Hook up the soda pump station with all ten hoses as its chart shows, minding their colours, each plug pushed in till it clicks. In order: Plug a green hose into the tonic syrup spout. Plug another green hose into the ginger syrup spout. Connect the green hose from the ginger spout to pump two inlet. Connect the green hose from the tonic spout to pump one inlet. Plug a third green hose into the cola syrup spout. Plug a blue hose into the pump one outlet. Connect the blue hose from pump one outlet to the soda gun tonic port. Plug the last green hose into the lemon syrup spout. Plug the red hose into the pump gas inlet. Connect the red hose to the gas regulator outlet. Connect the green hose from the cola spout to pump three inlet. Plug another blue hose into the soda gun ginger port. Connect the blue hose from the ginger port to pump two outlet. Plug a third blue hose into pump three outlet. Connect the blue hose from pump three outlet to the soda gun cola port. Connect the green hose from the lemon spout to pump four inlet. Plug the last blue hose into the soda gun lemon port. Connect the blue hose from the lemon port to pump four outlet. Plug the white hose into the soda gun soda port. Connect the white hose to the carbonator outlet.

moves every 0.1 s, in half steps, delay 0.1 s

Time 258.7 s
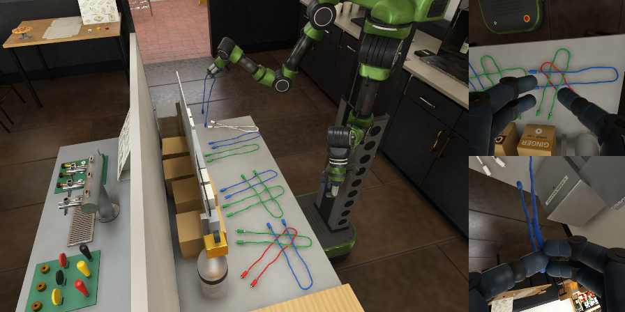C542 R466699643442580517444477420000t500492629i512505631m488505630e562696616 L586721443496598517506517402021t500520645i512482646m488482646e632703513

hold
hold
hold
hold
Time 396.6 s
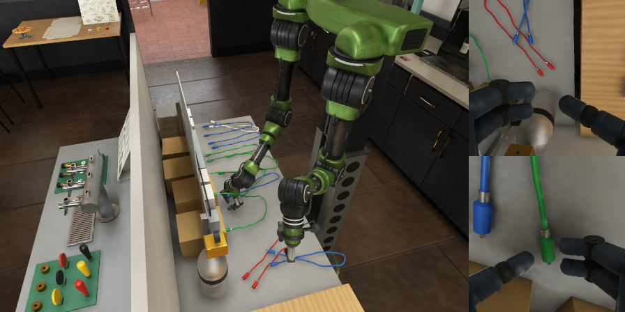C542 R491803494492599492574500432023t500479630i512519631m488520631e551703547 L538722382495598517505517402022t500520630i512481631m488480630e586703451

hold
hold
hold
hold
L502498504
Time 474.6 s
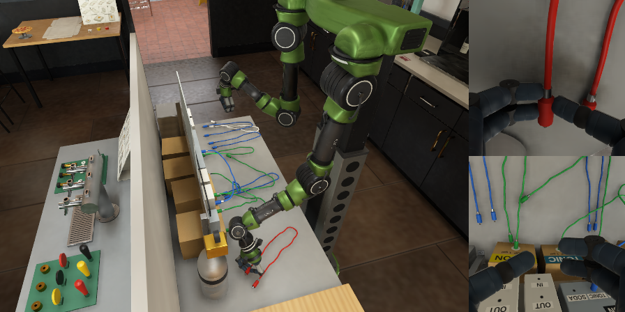C542 R487721586504598483543483412023t500480630i512519631m488520631e562703549 L512800407495600494577500436007t500512627i512489630m488487630e577703444

L559410571500522500500
L561410572500522500500
L558410572501522498500
L558410572501524498500
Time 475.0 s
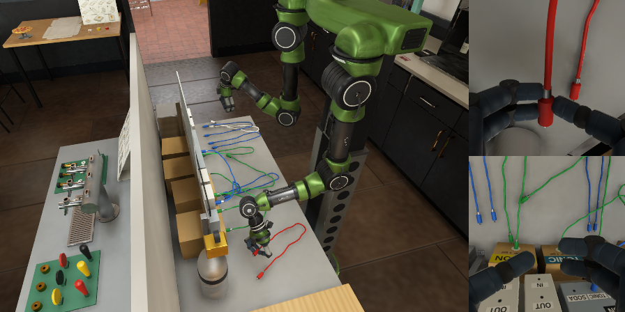C542 R488721586504598483543482412023t500480630i512519631m488520631e562703549 L522784420494600494568500427007t500512626i512489630m488487630e597702447

L558412572503524500500
L561412572502524501500
L556410571502526504500
L537406566504534508500
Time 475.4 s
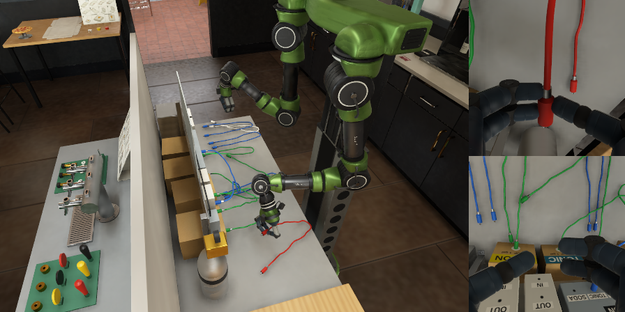C542 R487721586504598483543482412023t500480630i512519631m488520631e562703549 L532768433493600495557500418007t500512626i512489630m488487630e612698441

L509404555504542511500
L462422526502540507500
L418444498498530499500
L388466475497520490500
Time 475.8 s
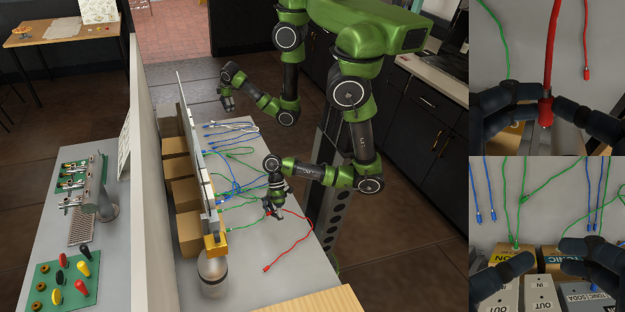C542 R488721586504598483543483412023t500480630i512519631m488520631e562703549 L531753441487599498536503407007t500512626i512489630m488487630e612698437

L378478464497516488500
L376486460499518492500
L382488460498518496500
L403494466498514499500
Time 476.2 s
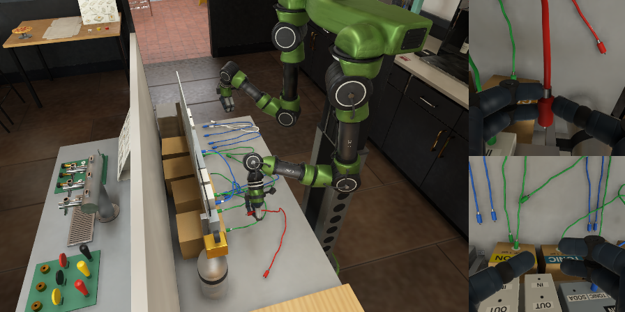C542 R487721586504598483543482412023t500480630i512519631m488520631e562703549 L509749435493600499525501403007t500512626i512489630m488487630e591703444

L427500474499508502500
L449506484
L462508491
L476506495
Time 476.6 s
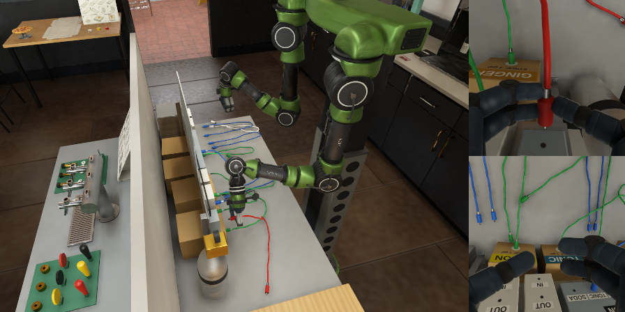C542 R487721586504598483543483412023t500480630i512519631m488520631e562703549 L496749430494600499520500402007t500512626i512489630m488487630e581703445

hold
hold
hold
hold
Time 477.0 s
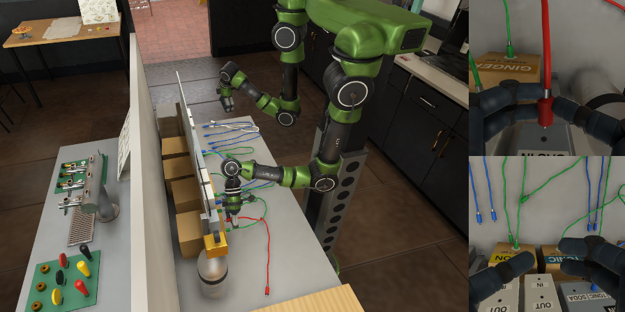C542 R487721586504598483543482412023t500480630i512519631m488520631e562703549 L493750430493600499520500402007t500512626i512489630m488487630e579703445

hold
L491498498
L482498497501502498500
L479498494
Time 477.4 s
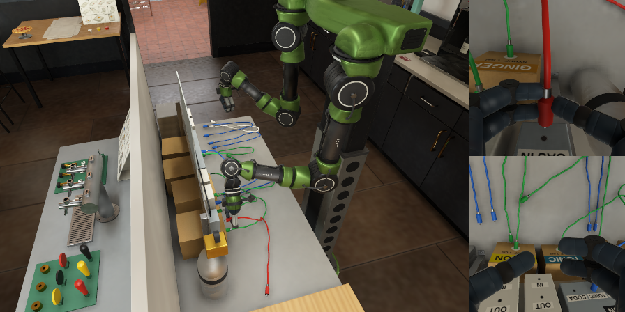C542 R488721586504598483543483412023t500480630i512519631m488520631e562703549 L492750429493600499520500402007t500512626i512489630m488487630e578703445

L484498495
L485498496
L484498495
L481496495
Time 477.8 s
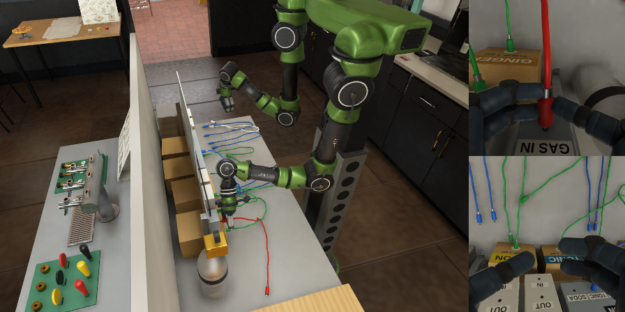C542 R487721586504598483543482412023t500480630i512519631m488520631e562703549 L488750428494600499519500402007t500512626i512489630m488487630e574703445

L479496494
L475494493
L470494492
hold
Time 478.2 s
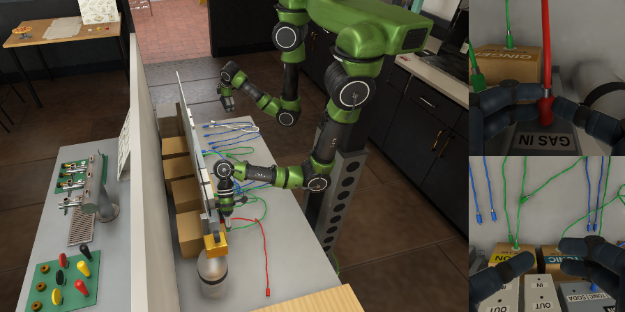C542 R488721586504598483543483412023t500480630i512519631m488520631e562703549 L487750428495600499520500402007t500512626i512489630m488487631e572703445

hold
L482496497
L482496497499500502500
hold
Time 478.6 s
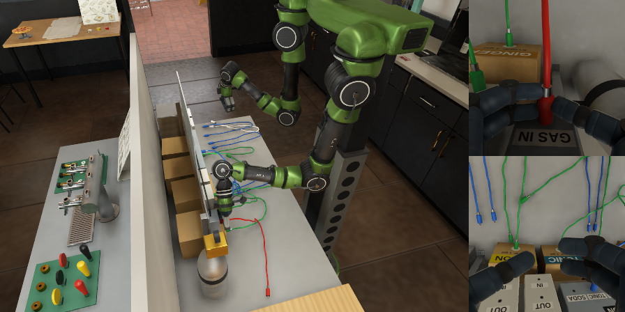C542 R488721586504598483543483412023t500480630i512519631m488520631e562703549 L486750428495600499520500402007t500512626i512489630m488487631e571703445

hold
L491496498
L498498499t500485490m500516490
L498498499t500490494i500509494m500511493
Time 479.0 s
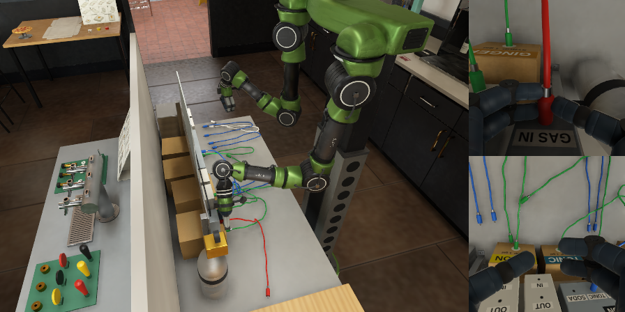C542 R488721586504598483543483412023t500480630i512519631m488520631e562703549 L486750428494600499520500402007t500512626i512489630m488487631e571703445

Lt500500499i500500498m500502497
Lt500507503i500493500m500495499
Lt500508503i500492500m500494499
L500498500t500508503i500492501m500494500
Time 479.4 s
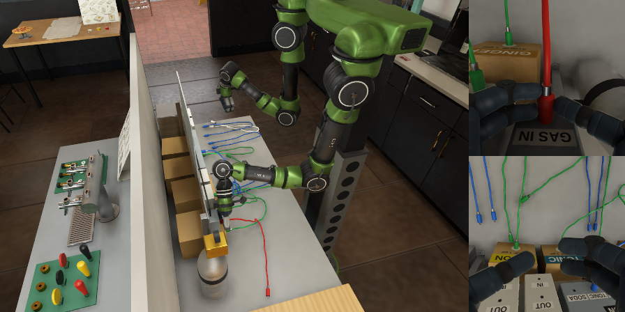C542 R487721586504598483543482412023t500480630i512519631m488520631e562703549 L485750428494600499519500402014t500516628i512485630m488484630e571703445

Lt500504502i500496501m500497501
Lt500501500i500499500
Li500501500m500501500
Lm500501500
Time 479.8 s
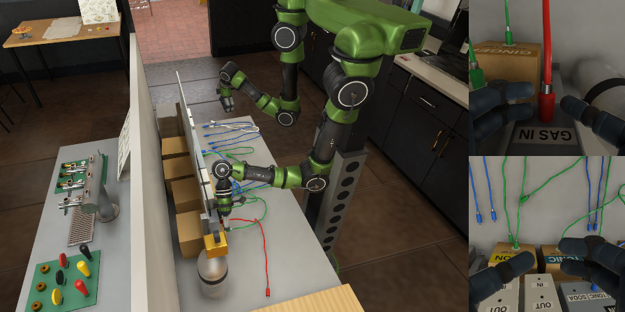C542 R487721586504598483543482412023t500480630i512519631m488520631e562703549 L485750428494600499520500402024t500521630i512480631m488480631e571703445

hold
hold
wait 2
L503496500
L503482500
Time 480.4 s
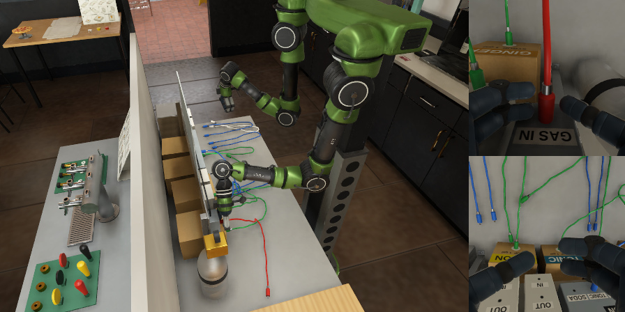C542 R487721586504598483543482412023t500480630i512519631m488520631e562703549 L485750428494600499520500402023t500521629i512481630m488481631e571703445

L507464500
L531450506
L561444506500498500500
L584454486499482504500
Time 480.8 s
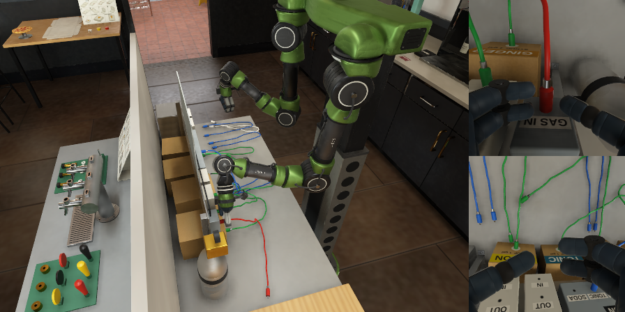C542 R487721586504598483543482412023t500480630i512519631m488520631e562703549 L490742429494600499520500402023t500521629i512481630m488481631e575703445

L590466456497464510500
L587478426495448516500
L582486409494442521500
L577490400494438521500
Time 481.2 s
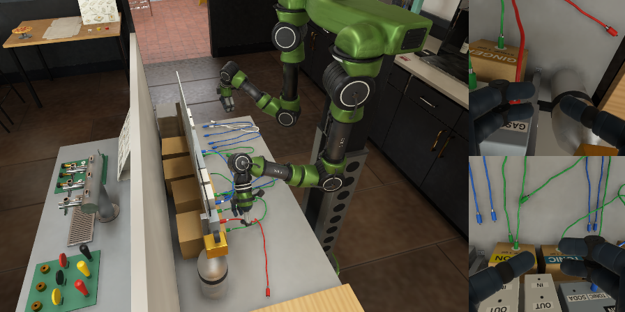C542 R488721586504598483543482412023t500480630i512519631m488520631e562703549 L505737418486599494545501411023t500521629i512481630m488481631e588703446

L575490399493436522500
L574490401491434521500
L574492401491432518500
L570498405493430520500
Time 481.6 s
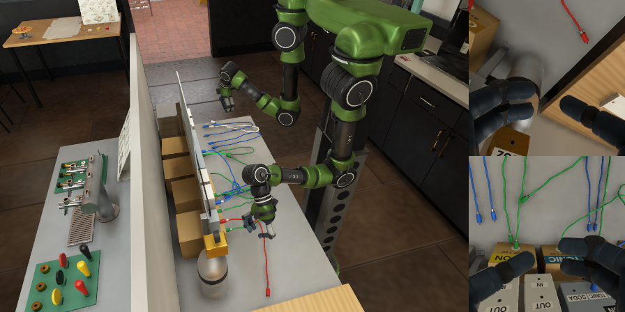C542 R487721586504598483543482412023t500480630i512519631m488520631e562703549 L519735400477596482576506436023t500521629i512481630m488481631e596702450

L564512413495430519500
L551544431503440510500
L535578448513454500500
L518604471520468490500
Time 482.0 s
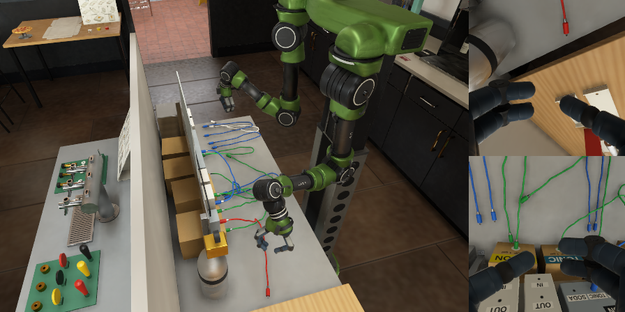C542 R488721586504598483543482412023t500480630i512519631m488520631e562703549 L528740388478594474593513466023t500521629i512481630m488481631e595702454

L507616485522474484500
L501622496522478481500
L498624499520478480500
L500624500517482481500
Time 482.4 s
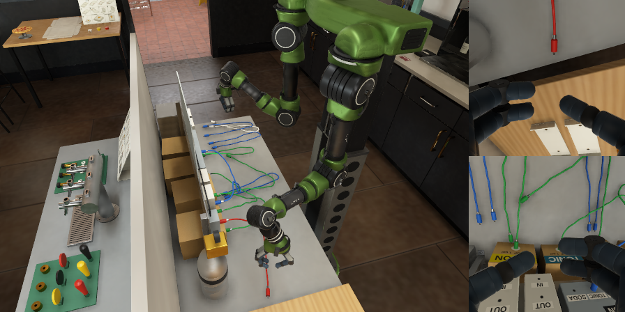C542 R487721586504598483543483412023t500480630i512519631m488520631e562703549 L529764385492599486599506485023t500521629i512481630m488481631e585703448

L501624498512486484500
L503624500
L502620501
L503608502503500500500
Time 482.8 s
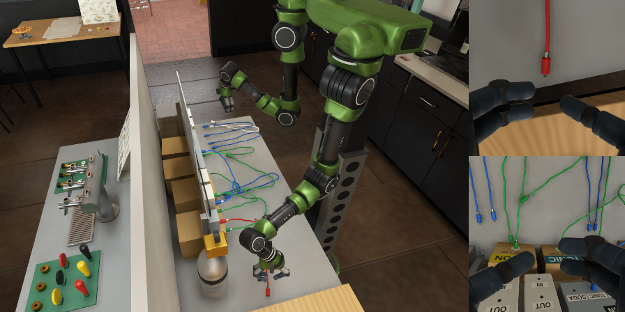C542 R487721586504598483543483412023t500480630i512519631m488520631e562703549 L529784385500600492600500491023t500521629i512481630m488481631e578703442

L502588501502500501500
L502554501
hold
L502504501
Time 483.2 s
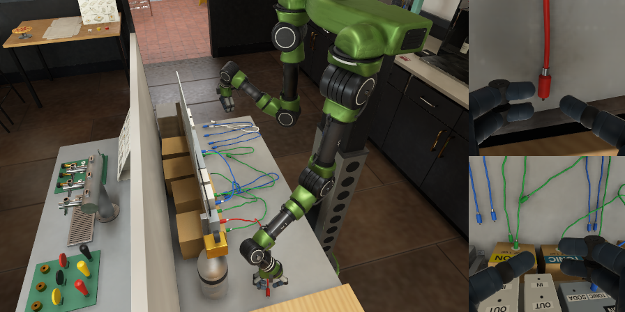C542 R487721586504598483543483412023t500480630i512519631m488520631e562703549 L529799385500600493600500491023t500521629i512481630m488481631e572703438

hold
hold
L500518500
L499536502
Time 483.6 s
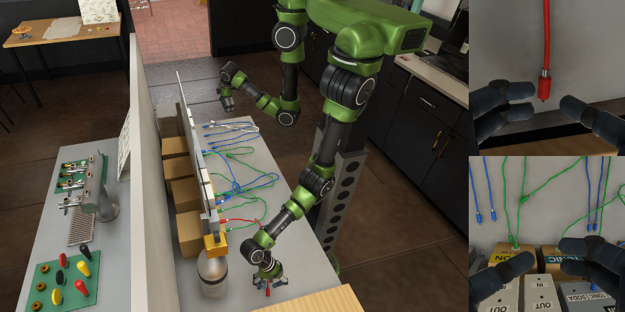C542 R488721586504598483543483412023t500480630i512519631m488520631e562703549 L529800385499600492600500491023t500521629i512481630m488481631e572703437

L499544502
L500540500
L500532500
L502526501
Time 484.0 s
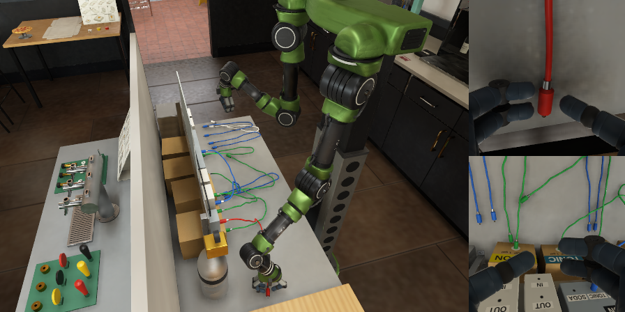C542 R487721586504598483543483412023t500480630i512519631m488520631e562703549 L529807385499600492600500491023t500521629i512481630m488481631e567702434

L502516501
hold
Lt500500501
Lt500497501i500504500m500504500
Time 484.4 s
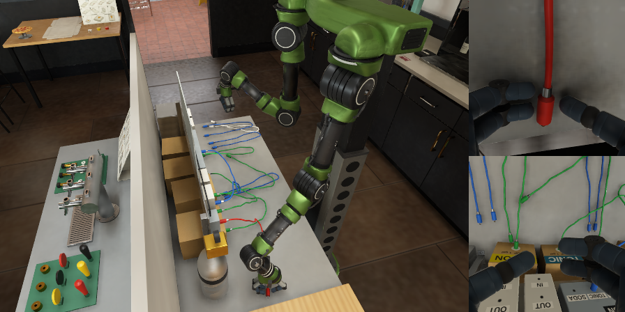C542 R488721586504598483543483412023t500480630i512519631m488520631e562703549 L529809385499600492600500491022t500520629i512481630m488481631e566701433

Lt500496501i500505500m500505500
Lt500496501i500505500m500505500
Lt500496501i500505500m500505500
Lt500496501i500505500m500505500
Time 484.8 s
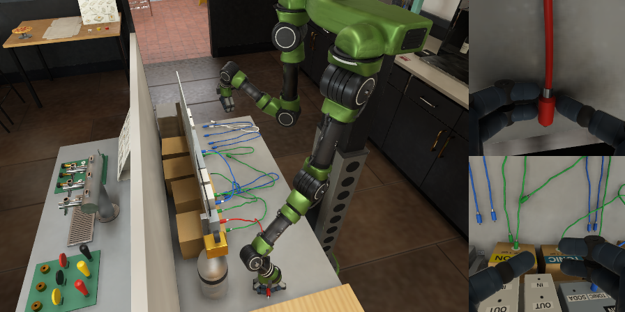C542 R488721586504598483543482412023t500480630i512519631m488520631e562703549 L529809385500600492600500491013t500516629i512486630m488486631e566701433

Lt500501501i500505500m500500499
Lt500501500i500500499m500501499
Lt500493496i500505497m500507496
Lt500485491i500509494m500512494
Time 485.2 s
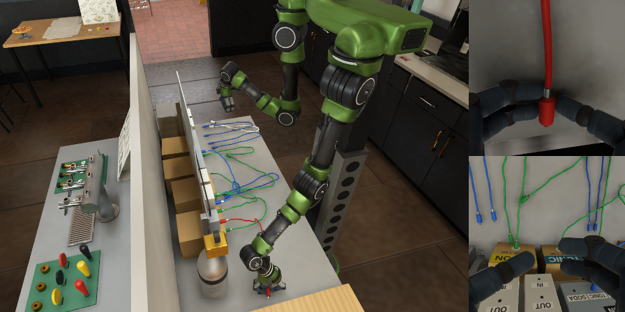C542 R487721586504598483543482412023t500480630i512519631m488520631e562703549 L529809385500600492600500491011t500515628i512488630m488487630e566701433

Lt500481487i500513492m500515491
Lt500483488i500513492
Lt500484489
Lm500515492
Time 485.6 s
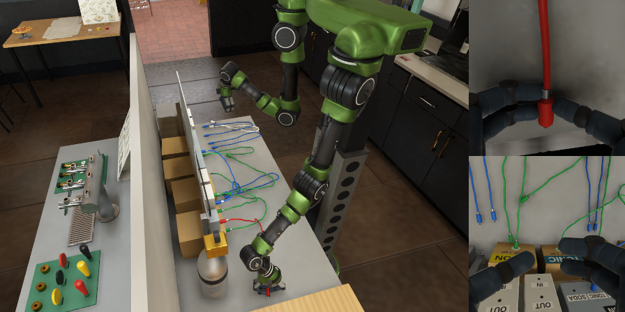C542 R487721586504598483543483412023t500480630i512519631m488520631e562703549 L529809385499600492600500491007t500513627i512489629m488487630e566701433

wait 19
L502490501
L502480501
L502466501498504499500
L500454503500510500500
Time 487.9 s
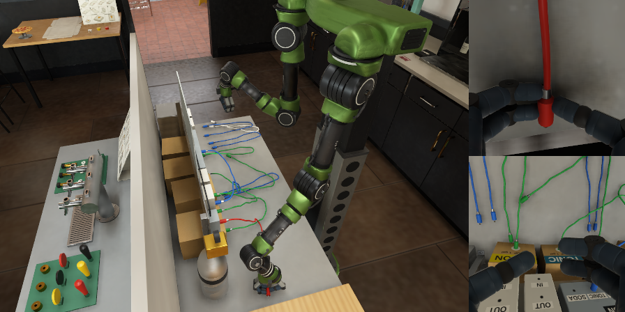C542 R487721586504598483543483412023t500480630i512519631m488520631e562703549 L529807385499600492600500491007t500513627i512489629m488487630e568702435

L495424509500528500500
L493398515500546500500
L490378520500560500500
L490372520500564500500
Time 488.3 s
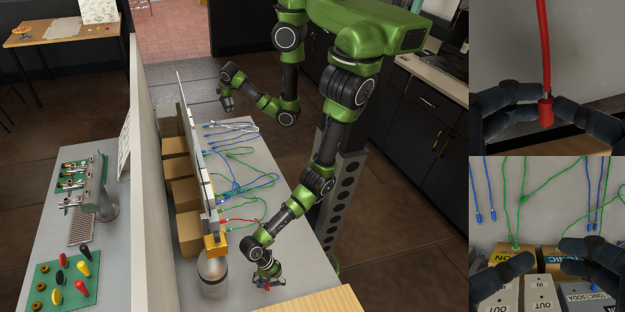C542 R487721586504598483543483412023t500480630i512519631m488520631e562703549 L527793387498600493596500472007t500513627i512489629m488487630e578703443

L490370520500566500500
L490370520501566498500
L486372522501566498500
L480374523501566498500
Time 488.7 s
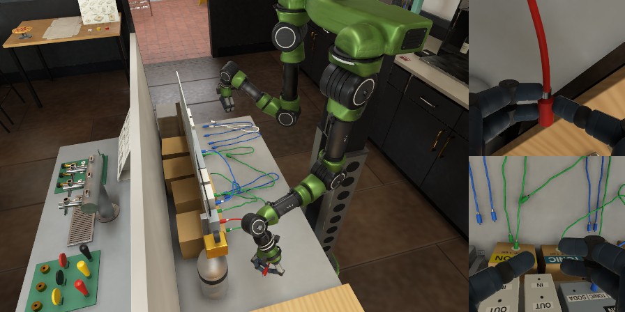C542 R488721586504598483543483412023t500480630i512519631m488520631e562703549 L525770391496600494577500436007t500513627i512489629m488487630e588703449

L469378524500568500500
L456382527500568500500
L442388529501568498500
L432398529501564498500
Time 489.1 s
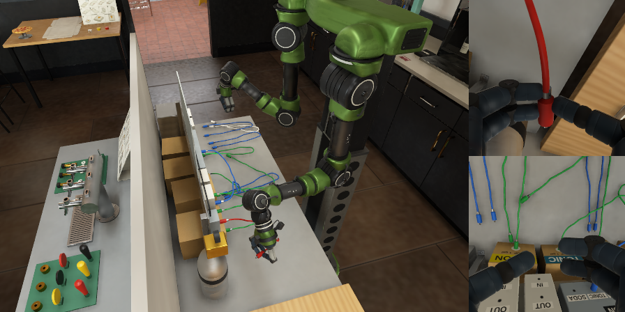C542 R488721586504598483543483412023t500480630i512519631m488520631e562703549 L519748395494600497545500411007t500513627i512489629m488487630e591703449

L431428518501548498500
L434462507500530500500
L444490497
L459502494502506501500
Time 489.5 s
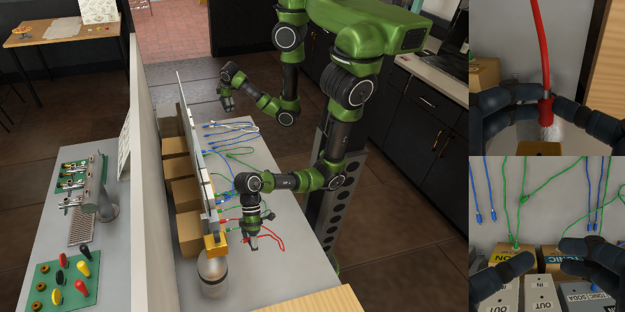C542 R487721586504598483543483412023t500480630i512519631m488520631e562703549 L506737398495600499519500402007t500513627i512489629m488487630e583703445

L476502495
L492500497
hold
hold
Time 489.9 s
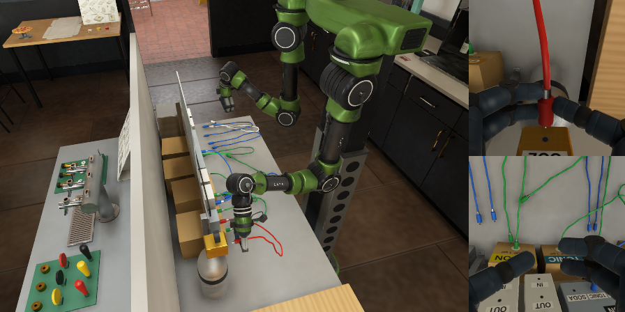C542 R487721586504598483543483412023t500480630i512519631m488520631e562703549 L502737397494600499517500402007t500513627i512489629m488487630e580703444

hold
hold
hold
hold
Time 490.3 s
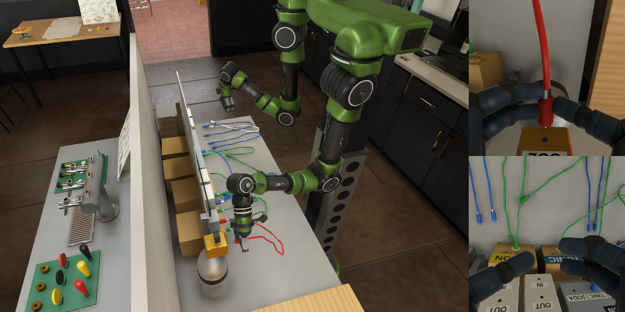C542 R487721586504598483543483412023t500480630i512519631m488520631e562703549 L502737397494600499517500402007t500513627i512489629m488487630e580703444

L491498498498500499500
L482496497500500497500
L480496497
L482498497
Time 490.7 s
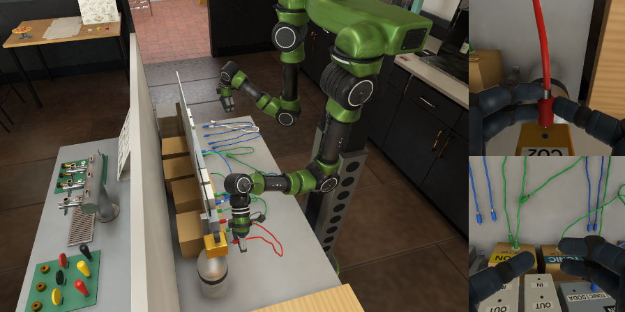C542 R488721586504598483543483412023t500480630i512519631m488520631e562703549 L499737396495600499517500402007t500513627i512489629m488487630e577703443

L485498496
L484498495
L481498495
L479498494
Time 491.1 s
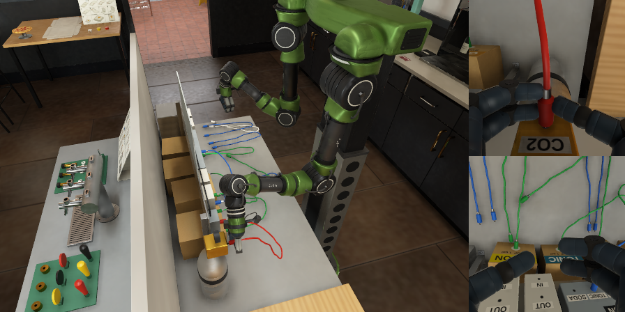C542 R488721586504598483543483412023t500480630i512519631m488520631e562703549 L496737396496600499517500402007t500512627i512489629m488487630e574703442

L475496493
L472496494
L474498495
L476498495
